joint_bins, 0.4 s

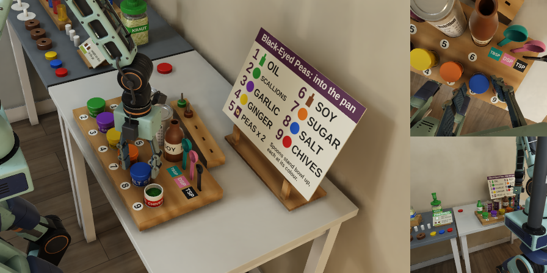R joints -3 21 -27 132 19 30 -78, 357 -122 86, 0 0 -100, 64 -77 0, 68. Torso joints 352. Base. Camera 21 -940 951, 41 64 -65, 86 -50 5

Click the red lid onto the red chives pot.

109 111 119 125 112 145 153 126 128 128 128 128
